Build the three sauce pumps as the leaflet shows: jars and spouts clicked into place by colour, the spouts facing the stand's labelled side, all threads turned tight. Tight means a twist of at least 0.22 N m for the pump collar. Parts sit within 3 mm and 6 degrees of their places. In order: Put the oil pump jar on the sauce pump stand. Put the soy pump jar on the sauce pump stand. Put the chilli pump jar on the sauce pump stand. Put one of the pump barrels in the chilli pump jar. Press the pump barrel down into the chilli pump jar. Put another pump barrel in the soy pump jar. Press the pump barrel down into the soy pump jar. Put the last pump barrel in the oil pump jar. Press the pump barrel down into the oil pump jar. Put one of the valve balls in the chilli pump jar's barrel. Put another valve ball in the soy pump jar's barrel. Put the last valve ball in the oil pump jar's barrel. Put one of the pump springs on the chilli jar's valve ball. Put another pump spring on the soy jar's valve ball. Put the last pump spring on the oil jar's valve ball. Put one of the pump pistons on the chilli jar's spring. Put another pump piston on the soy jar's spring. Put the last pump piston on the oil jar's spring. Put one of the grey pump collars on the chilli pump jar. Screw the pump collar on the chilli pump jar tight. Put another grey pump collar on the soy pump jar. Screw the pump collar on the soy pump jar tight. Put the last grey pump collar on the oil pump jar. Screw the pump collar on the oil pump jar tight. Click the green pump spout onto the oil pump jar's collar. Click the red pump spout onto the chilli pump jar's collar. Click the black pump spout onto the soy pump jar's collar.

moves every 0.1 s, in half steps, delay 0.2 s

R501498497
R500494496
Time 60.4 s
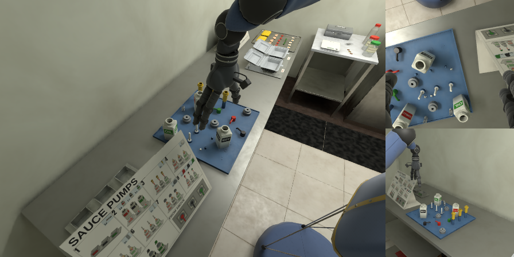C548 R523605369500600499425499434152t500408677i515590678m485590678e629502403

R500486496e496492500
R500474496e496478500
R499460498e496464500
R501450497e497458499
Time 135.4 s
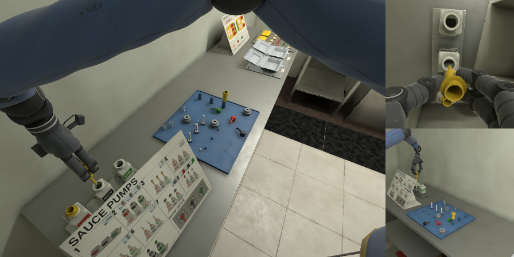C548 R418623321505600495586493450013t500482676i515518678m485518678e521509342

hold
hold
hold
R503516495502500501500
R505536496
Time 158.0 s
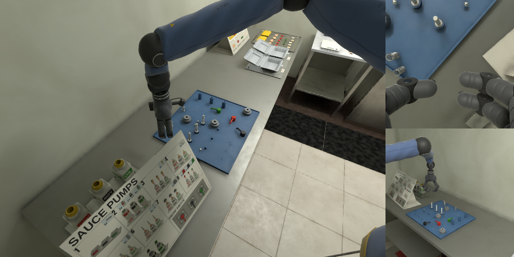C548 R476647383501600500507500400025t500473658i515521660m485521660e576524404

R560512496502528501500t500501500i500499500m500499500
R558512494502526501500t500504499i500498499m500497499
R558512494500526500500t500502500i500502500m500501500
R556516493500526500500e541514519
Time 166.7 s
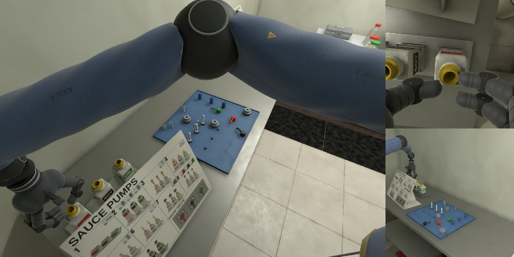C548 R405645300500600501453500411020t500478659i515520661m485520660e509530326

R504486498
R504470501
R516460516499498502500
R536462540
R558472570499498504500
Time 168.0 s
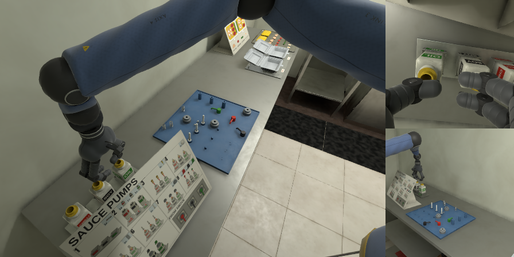C548 R434638337490600499460495408020t500478659i515520661m485520660e542518377

R583508601499492509500
R582508599499492509500e606512582
R582508599499492509500e609510575
R582508599499494509500e611514569
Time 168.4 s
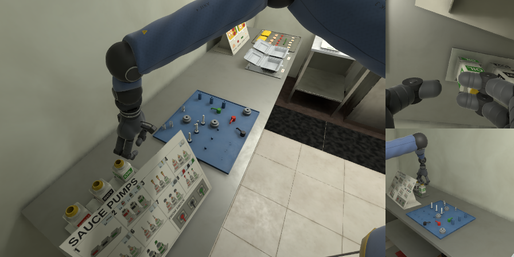C548 R451641358484599497465491407020t500478659i515520661m485520660e565519397

R583510601499494509500e614520564
R583508601499494509500e614520557
R582508599499492509500e616522550
R582508599500494507500e614524544
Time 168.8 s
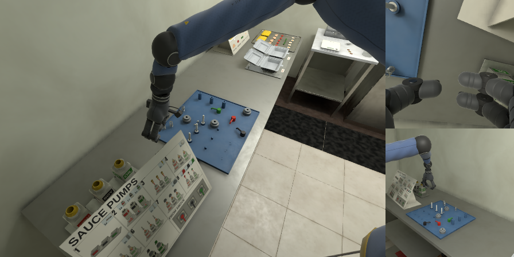C548 R468643380477597495470488405020t500478659i515520661m485520660e590521410

R582510599500494507500e611524537
R582514599500494507500e606526531
R580518598500494507500e604532527
R577524596500496507500e599544523
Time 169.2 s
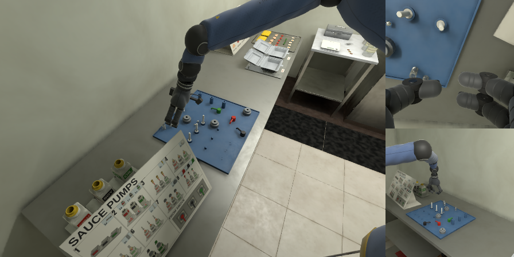C548 R485646401472596493476486404020t500478659i515520661m485520660e614526418

R573534591500496507500e591562520
R562544576501496506500
R547550555
R528548530500500503500
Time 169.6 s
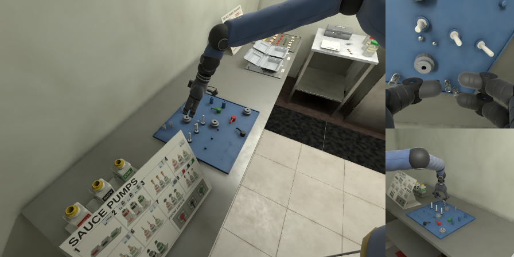C548 R501652421467594492480484403020t500478659i515520661m485520660e633535422

R514538512500500503500
R505520503
R503506500
hold
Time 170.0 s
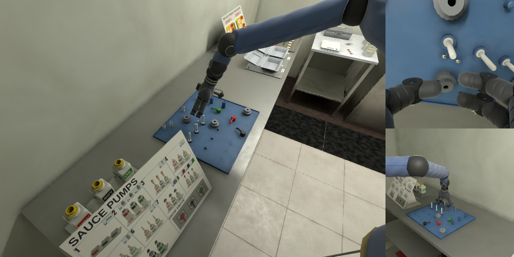C548 R506662428466594491481484403020t500478659i515520661m485520660e636540423

hold
hold
hold
R500496497
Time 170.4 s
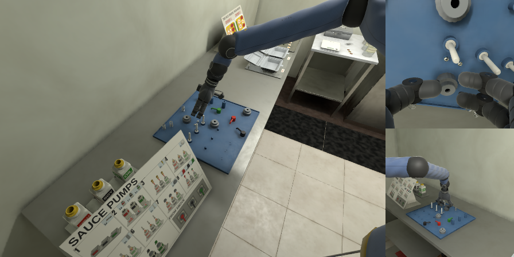C548 R506663428466594492481484403020t500478659i515520661m485520660e636540423

R498494496
hold
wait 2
R502516497
R503538495e487516501
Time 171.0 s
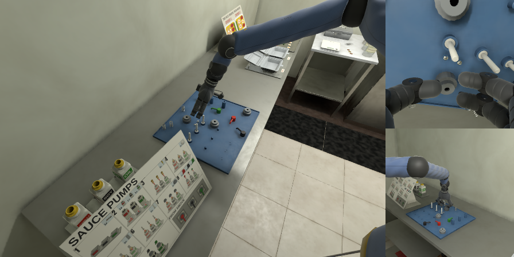C548 R506662428466594492481484403020t500478659i515520661m485520660e636540423

R503558495e480520501
R501560496e482528502
R501550496
R500532497
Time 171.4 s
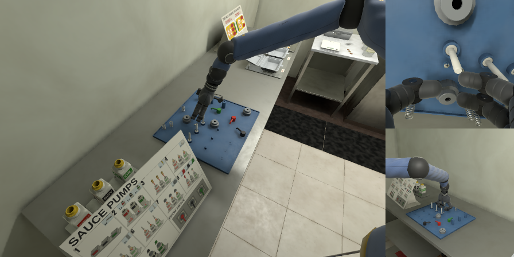C548 R506671428466594492481484403020t500478659i515520661m485520660e633544423

hold
R502500497
hold
hold
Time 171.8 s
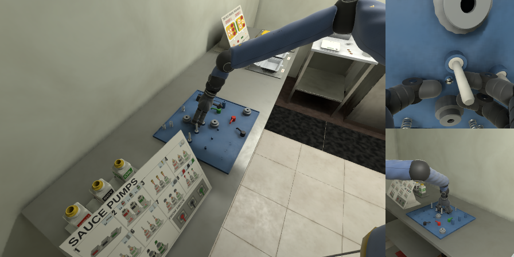C548 R506678428466594492481484403020t500478659i515520661m485520660e632546423

Rt500505500i500495500m500496501
Rt500506500
Ri500494500m500495500
Rt500504500i500494500m500495500
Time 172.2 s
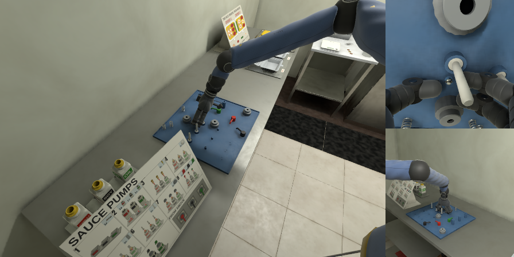C548 R506678427466594492481484403016t500480659i515518661m485519660e632546423

Rt500503500i500494500m500495500
Rt500503500i500494500m500495500
Rt500504500i500494500m500495500
Rt500499500i500499499m500495500
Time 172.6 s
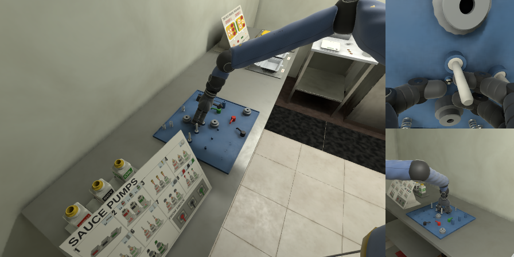C548 R506678427466594492481484403005t500485659i515512661m485513660e632546423

Rt500501498i500498498m500500499
Rm500501499
Rt500503499i500496499m500500499
hold
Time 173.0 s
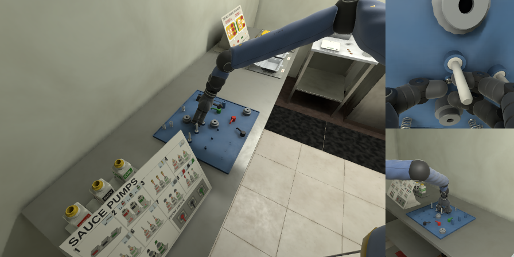C548 R506678427466594492481484403002t500486659i515511660m485509660e632546423

hold
hold
R501480498
R497458498
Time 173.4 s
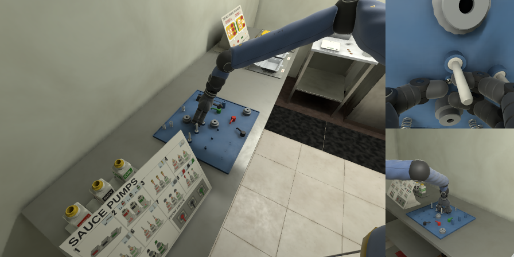C548 R506678427466594492481484403001t500486659i515511661m485509659e632546423

R481432489501500498500
R459414478502500497500e465460495
R432410464502498494500e429452489
R415412454501498491500e410456485
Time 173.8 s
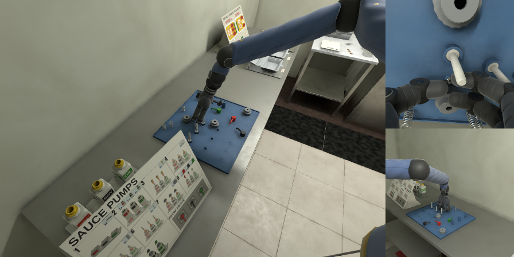C548 R504669426466594492481485403001t500486659i515511661m485509659e631541423

R406424438501500491500e395460479
R407436427501500491500e391462474
R409450414503500492500e387468469
R414458407504500491500e383474464
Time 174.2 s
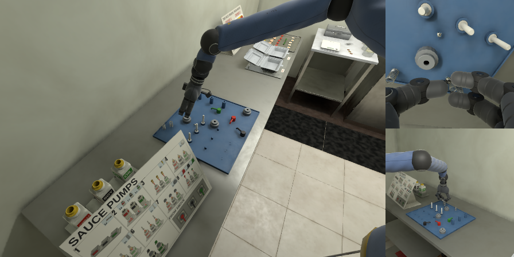C548 R486652416471595493480486403001t500486659i515510661m485509659e612531419

R418466401503500490500e382478458
R420472395503500490500e381482453
R423476391503500490500e383484447
R425478391504500491500e382488441
